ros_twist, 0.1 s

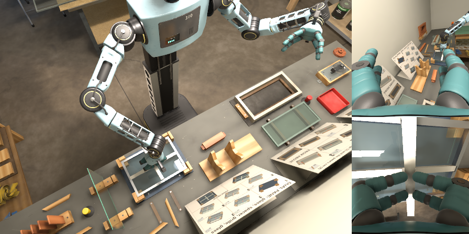R 462 -359 91, 2 -20 -98, 3 -98 20, 6, tips 19 -11 108, 19 11 107, -19 11 107, -19 -11 107. L 468 361 495, 47 -88 -7, -87 -44 -23, 112, tips 19 66 131, 19 -66 131, -19 -66 131, -19 66 131. Base. Camera 758 -395 1210, -37 21 -90, 51 86 0

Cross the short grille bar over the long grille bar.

right_twist: {linear: {x: -0.001, y: 0.001, z: -0.056}, angular: {x: 0.00, y: 0.02, z: -0.06}}
right_gripper: {position: 0.000}
right_thumb: {thumb_x: 0.000, thumb_y: 0.000, thumb_z: 0.000}
right_index: {index_x: 0.000, index_y: 0.000, index_z: 0.000}
right_middle: {middle_x: 0.000, middle_y: 0.000, middle_z: 0.000}
right_ring: {ring_x: 0.000, ring_y: 0.000, ring_z: 0.000}
left_twist: {linear: {x: 0.000, y: 0.000, z: 0.000}, angular: {x: 0.00, y: 0.00, z: 0.00}}
left_gripper: {position: 0.112}
left_thumb: {thumb_x: 0.000, thumb_y: 0.000, thumb_z: 0.000}
left_index: {index_x: 0.000, index_y: 0.000, index_z: 0.000}
left_middle: {middle_x: 0.000, middle_y: 0.000, middle_z: 0.000}
left_ring: {ring_x: 0.000, ring_y: 0.000, ring_z: 0.000}
cmd_vel: {linear: {x: 0.000, y: 0.000}, angular: {z: 0.00}}
